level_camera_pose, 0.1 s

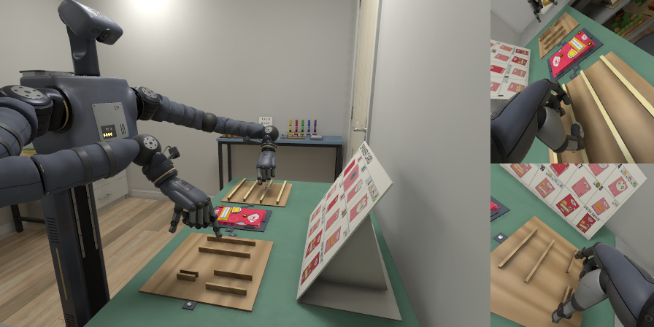R -123 320 622, 0 100 0, 97 0 -24, 72, tips 15 -12 123, 15 105 124, 6 44 74, -10 40 66, -21 39 60. L 64 373 1125, -1 100 -2, 24 2 97, 23, tips 16 -20 107, 17 -73 108, 6 -44 74, -10 -40 66, -21 -39 59. Camera 412, 0 24 97, 100 2 0
R469580406500600500597500476072t500500500i500500500m500500500r500500500l500500500 L516593531499600498524502597023t500500500i500500500m500500500r500500500l500500500

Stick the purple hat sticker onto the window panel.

R469580405m501499500 L520595536500600498524502597023i499501500r500500499l500500501
